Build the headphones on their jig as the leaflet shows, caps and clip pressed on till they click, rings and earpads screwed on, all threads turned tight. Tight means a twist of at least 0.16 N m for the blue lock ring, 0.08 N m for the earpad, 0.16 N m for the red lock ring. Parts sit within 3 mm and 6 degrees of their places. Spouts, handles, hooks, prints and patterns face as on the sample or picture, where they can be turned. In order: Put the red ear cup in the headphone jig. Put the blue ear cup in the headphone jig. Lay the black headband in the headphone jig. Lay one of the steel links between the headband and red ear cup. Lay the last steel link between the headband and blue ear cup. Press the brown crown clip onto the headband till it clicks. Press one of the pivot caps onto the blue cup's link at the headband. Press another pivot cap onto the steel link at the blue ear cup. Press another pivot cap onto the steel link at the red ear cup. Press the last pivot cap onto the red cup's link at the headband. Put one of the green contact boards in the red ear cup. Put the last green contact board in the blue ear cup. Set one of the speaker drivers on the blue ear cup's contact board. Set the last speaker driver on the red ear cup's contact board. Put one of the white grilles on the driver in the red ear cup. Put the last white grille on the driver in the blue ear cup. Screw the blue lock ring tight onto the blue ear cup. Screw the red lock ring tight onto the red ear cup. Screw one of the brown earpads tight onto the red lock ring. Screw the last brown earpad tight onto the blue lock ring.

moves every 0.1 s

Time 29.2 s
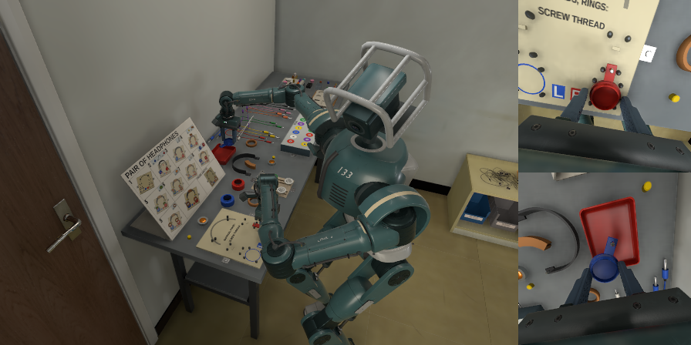C538 R464720583500600500408500538046e539658581 L506733458500600499538501593057e513679385

R519502438499513500500
R519502435499513499500
R519502433499513499500
R519502433499513500500 L500498500
R518502433499514500500 L501489496
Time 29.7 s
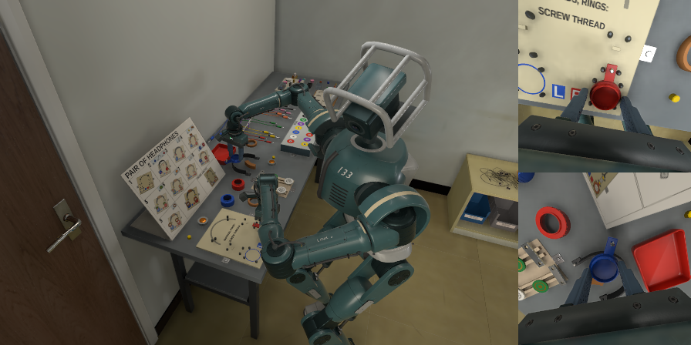C538 R475722550500600500419500558046e542657582 L506733458500600499538501593057e513679385

R517502432499514499500 L502480490
R515502433500514499500 L506481472e502488472
R515503433500513500500e463505487 L511488454
R514502433500513500500 L514494442
R513501432499514500500 L514497438
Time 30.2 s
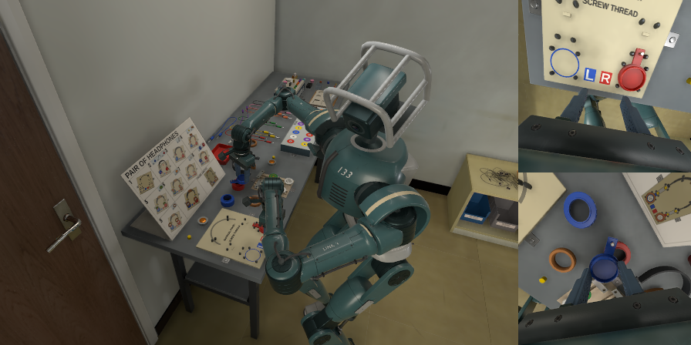C538 R483723515500600501435499576046e525660576 L510726441500600500538501593057e517675368

R513503432499514500500 L514499437
R512503432499514500500e449509461 L515499437
R511502433499514500500e450507454 L515499437499500500500
R510502432500514500500e451506446 L515499436
R510502431500514500500e456510441 L515499436
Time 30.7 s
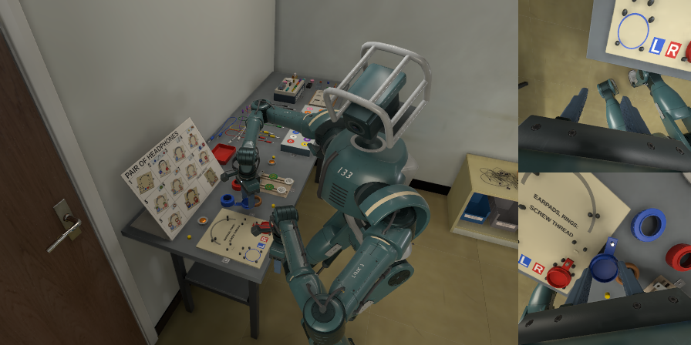C538 R489724480500600500455500589046e499665554 L518725409500600500538501593057e538672337

R509501431499514500500e463509436 L515499437
R509502431499514500500 L515499436
R508502433499513500500 L515499437
R507502436499512499500 L514499441499500500500
R506501442499511500500 L513499448
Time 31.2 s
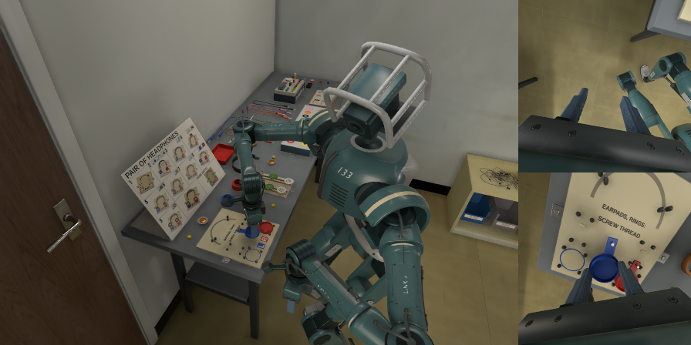C538 R493725445500600500478500598046e485669519 L527724377500600500538500593057e574665319

R504501453500509500500 L510499458
R503501465500507500500 L507499468
R501501481499504500500 L504500482
R500500493
L500500500
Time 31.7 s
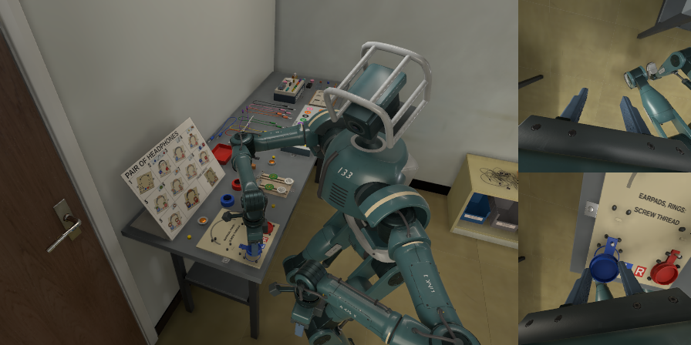C538 R495726429500600500488500599046e485670504 L530724364500600500538500593057e589661318

hold
hold
hold
R499500501
hold
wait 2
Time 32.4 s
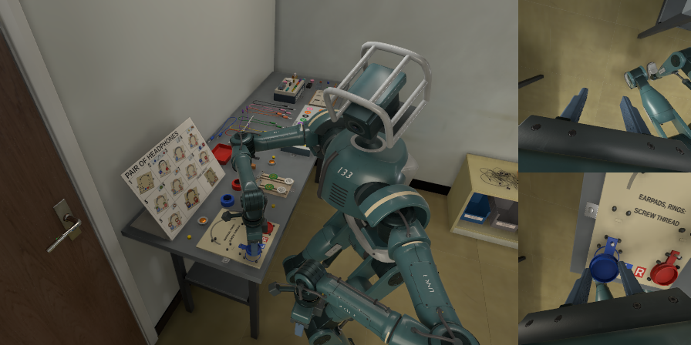C538 R494726430500600500488500599046e484670504 L530724364500600500538500593057e589661318

R498505502501501500500
R497511504501502500500
R498514504
R499513502
R500512500
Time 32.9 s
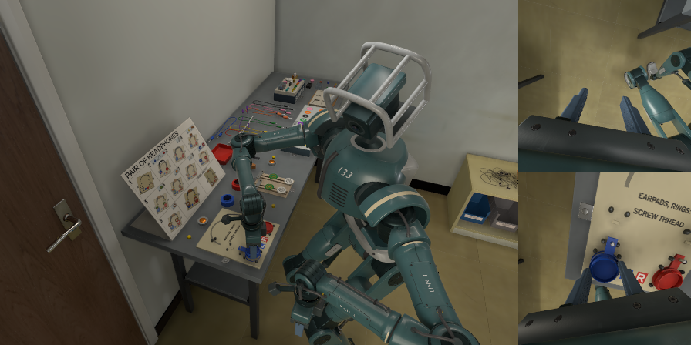C538 R494731431500600501490499599046e485673505 L530724364500600500538500593057e589661318

R500512500
hold
R500503500
hold
hold
R500500500500500500511
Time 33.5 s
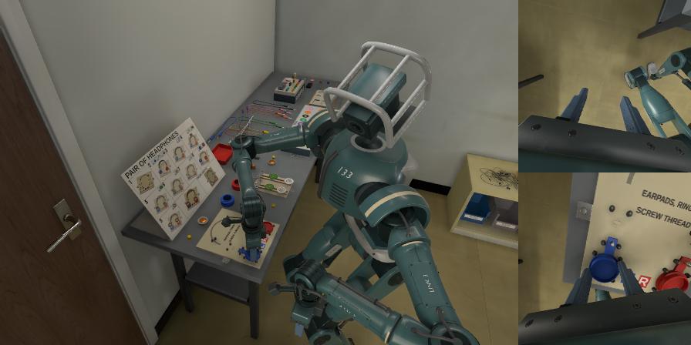C538 R494734431500600501490499599046e485674505 L530724364500600500538500593057e589661318

hold
hold
hold
R500498501
R499489505
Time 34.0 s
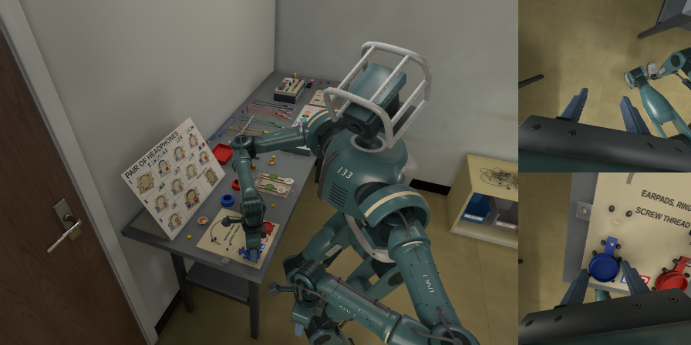C538 R494733431500600501490499599057e485674505 L530724364500600500538500593057e589661318

R498480513500498500461
R496481532500496500500
R493489551500494500500
R491495563500493500500
R491498566500492500500
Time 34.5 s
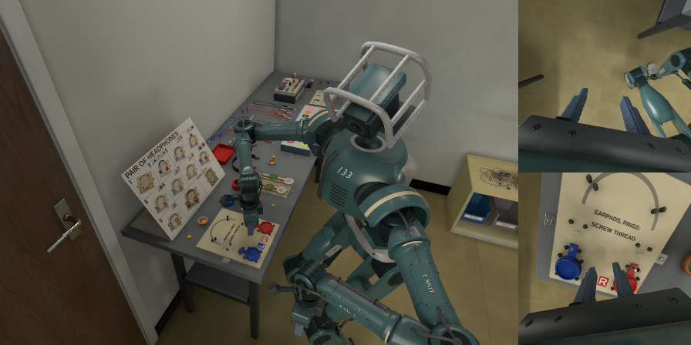C538 R490726453500600500481500598024e486670524 L530724364500600500538500593057e589661318

R491500567500492500500e523490565
R491501567501492500500
R491500567501492500500
R491500566501493499500
R491500567500493500500
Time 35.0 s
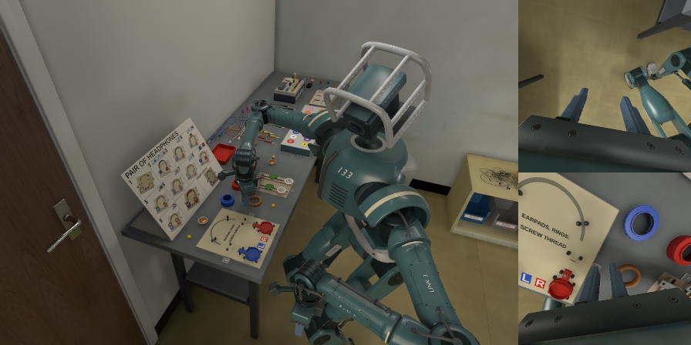C538 R486726488500600500467500595018e502665557 L530724364500600500538500593057e589662318

R491500567500492500500
R491500567501492500500
R491501566501492500500
R491501567501492500500
R490500567500492500500
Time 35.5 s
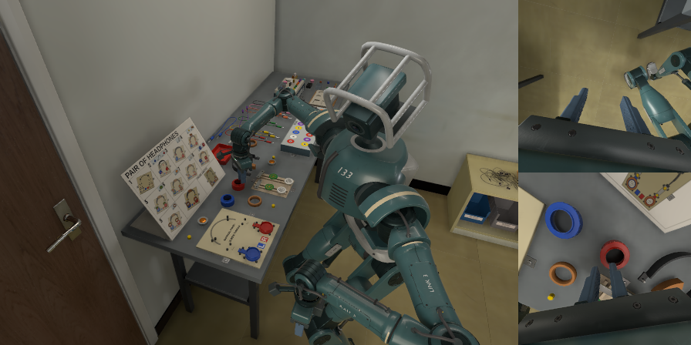C538 R481726523500600500454500589018e528661577 L530724364500600500538500593057e589662318

R490499567500492500500
R491500567500492500500
R491500567501492500500
R491500565501492500500
R491501561501493501500
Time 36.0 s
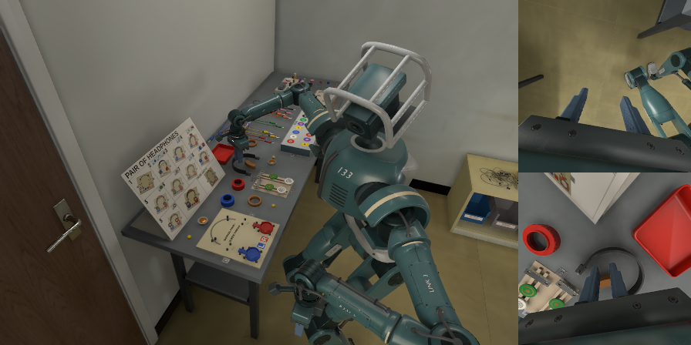C538 R476726558501600500443500582018e544657583 L530724364500600500538500593057e589662318

R493501556500493501500
R494503545500494500500
R495504533500496500500
R497503518501498500500
hold
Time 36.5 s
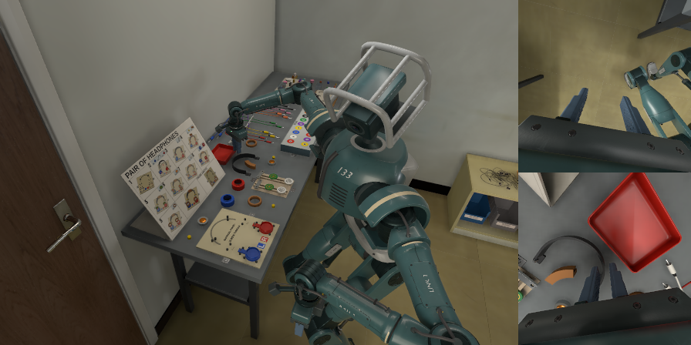C538 R474728576500600500437500578018e546656583 L530724364500600500538500593057e589662318

hold
hold
hold
R501507499500501500500
R502514498500502500500
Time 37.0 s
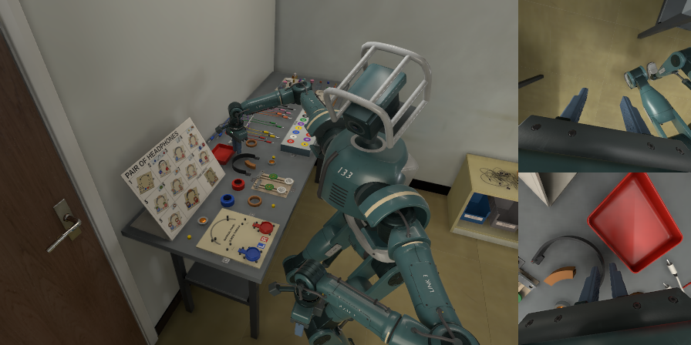C538 R474729575500600500438500578018e546656583 L530724364500600500538500593057e589662318

R502516499500502500500
R501513499
R500512500
R500511500500500500482
R500507500
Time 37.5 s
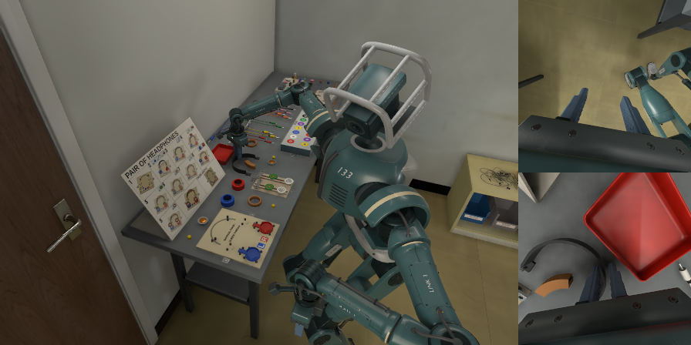C538 R474736575500600500439500579012e545657583 L530724364500600500538500593057e589662318

hold
hold
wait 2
R500498500
R500486497
R499473490
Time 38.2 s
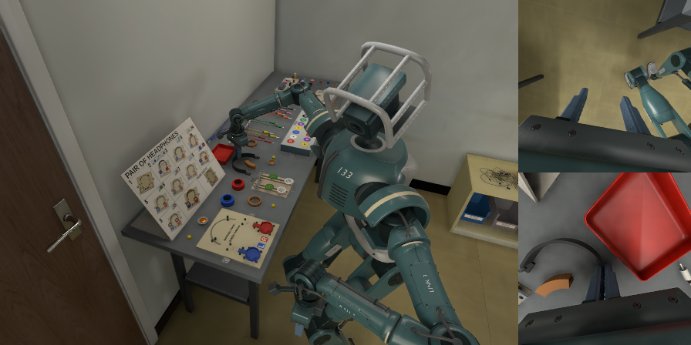C538 R474734575500600500439500579004e545657583 L530724364500600500538500593057e589662318

R496468471500501500500
R494473452
R492483438
R492493433500501500500
R491499431499502500500
